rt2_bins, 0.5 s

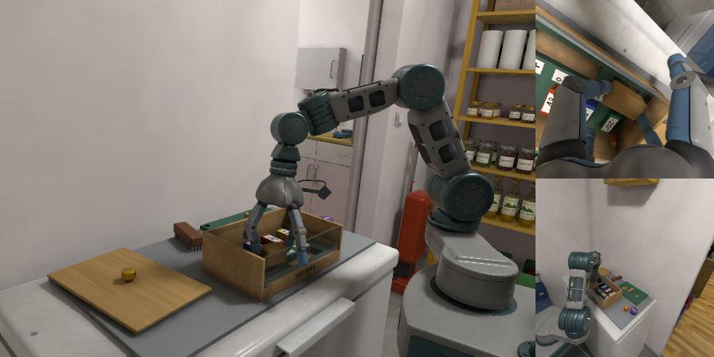R 459 115 101, -1 16 -99, 37 92 15, 66, tips 0 -42 157, 97 0 156, 0 43 157, -97 0 155. Base. Camera 75 836 465, 48 -84 -25, -86 -50 6

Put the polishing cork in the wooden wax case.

0 128 131 111 128 128 128 173 128 128 128 128 128 128 128 128 128 128 128 128 128 128 128
